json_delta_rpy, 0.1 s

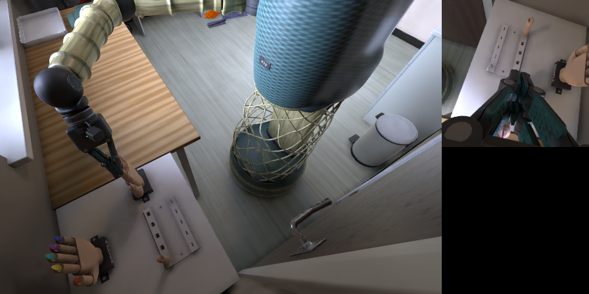R 796 100 242, 1 51 -86, 100 -2 0, 1. Base. Camera 672 472 759, -26 -45 -86, -85 53 -2

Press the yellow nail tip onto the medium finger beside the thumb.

{"arm": {"rotation": {"roll": 0.1, "pitch": 0.1, "yaw": 0.0}, "grip": 0.10}}
